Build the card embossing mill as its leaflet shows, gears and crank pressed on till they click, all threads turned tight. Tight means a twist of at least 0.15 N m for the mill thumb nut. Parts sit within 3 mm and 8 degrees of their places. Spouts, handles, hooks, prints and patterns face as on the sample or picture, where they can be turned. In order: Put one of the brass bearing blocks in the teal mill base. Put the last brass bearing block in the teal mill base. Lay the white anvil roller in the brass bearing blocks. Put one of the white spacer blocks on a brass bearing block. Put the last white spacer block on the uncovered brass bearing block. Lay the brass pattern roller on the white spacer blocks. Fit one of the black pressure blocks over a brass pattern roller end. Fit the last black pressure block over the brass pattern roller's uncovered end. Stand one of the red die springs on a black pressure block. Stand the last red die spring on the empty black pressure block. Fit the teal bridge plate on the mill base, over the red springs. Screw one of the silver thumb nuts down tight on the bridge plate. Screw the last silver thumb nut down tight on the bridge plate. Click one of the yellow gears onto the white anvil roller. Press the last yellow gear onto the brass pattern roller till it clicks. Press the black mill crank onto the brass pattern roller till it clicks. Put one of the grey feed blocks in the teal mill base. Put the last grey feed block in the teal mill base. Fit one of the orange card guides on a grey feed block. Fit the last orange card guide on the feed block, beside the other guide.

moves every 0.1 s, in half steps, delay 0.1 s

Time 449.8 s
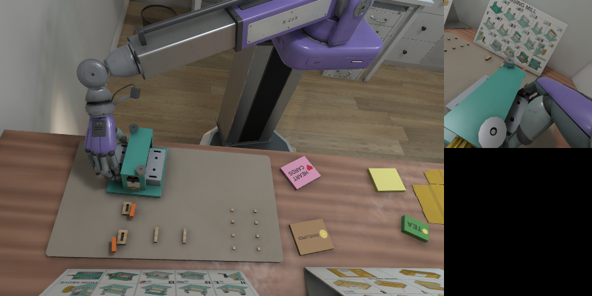C554 R469679355525597500497501400093t514491622i521601620m504599623r487593619l472593603e475625394

R502508499
R502506499
hold
hold
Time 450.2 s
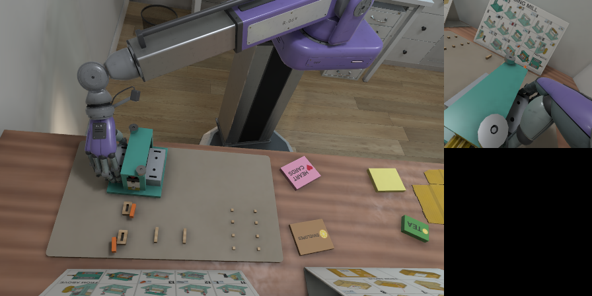C554 R468680355525597500498501400093t515491622i521601620m504599623r487593619l472593603e475627394

Rt501538500i499477503m501483500
Rt500513502i500492502m500494501
Rt500499500i500501500m500501500
Rr500501500l500501500
Ri500501500m500501500r500502500
Rt500500499m500501500l500502499
Rt500498498i500502499m500503500r500504500l500503499
Rt500496497i500505497m500507498r500507500l500506497
Rt500495497i500507496m500508498r500507501l501506497
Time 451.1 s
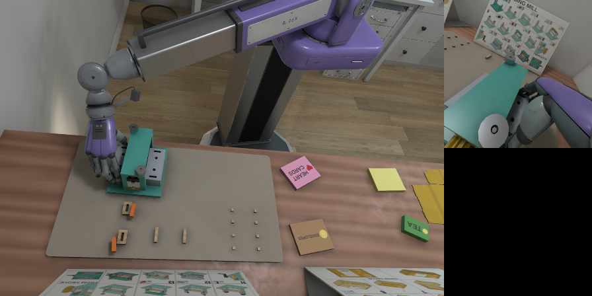C554 R469680355525597500498501400093t515486620i521605618m504604623r487598619l471597601e475627394

Rt500498499i500503498m500506498r500511498l500509495
R501496502t500501501r500509497
R498480501
R498460501
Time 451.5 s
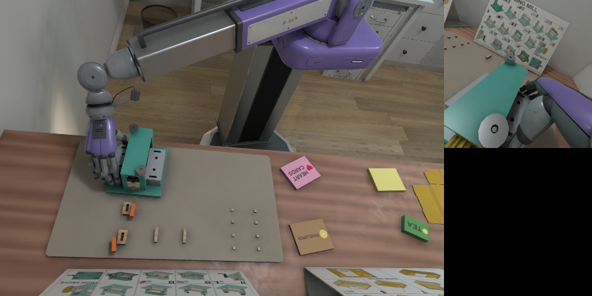C554 R468679355525597500498501400093t514485619i521608616m504610621r487609617l471605596e475626394

R498436501l500501499
R500418500
R502406499
R506404495
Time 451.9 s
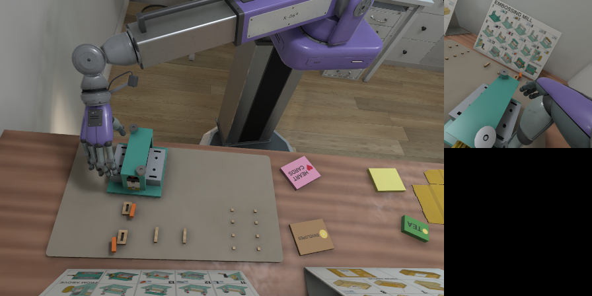C554 R468666355525597500498501400093t515486620i521608616m504610621r487610617l471606596e475617394

R519424484
R533458471
R534490470
R526510476
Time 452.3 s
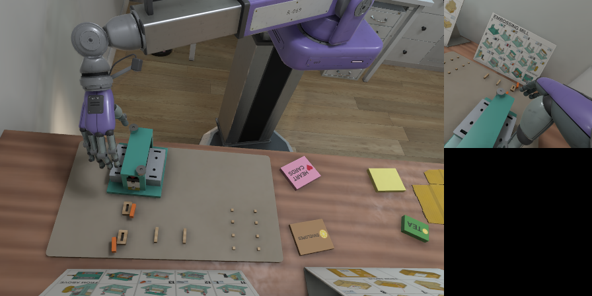C554 R473654350525597500498501400093t515486620i521608616m504610621r487610617l471606596e479604390

R514512489
hold
hold
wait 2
Rt500501500i501499501m501499500r500493502l500499501
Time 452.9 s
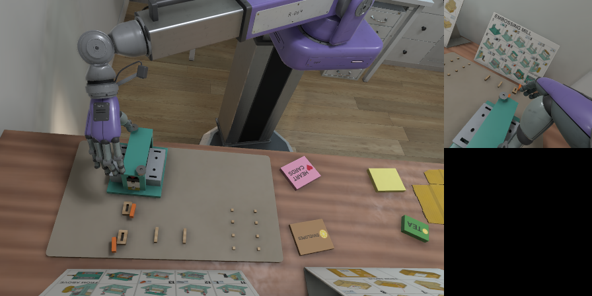C554 R474655349525597500498501400093t515486620i521608616m504610621r487610617l471606596e481605389

Rt500502501i502497502m502498501r500471504l501483507
R502498499t500504502i502496502m502496501r501440489l504453506
Ri502496502m502496502r503434470l509435486
Rr505450459l509444470
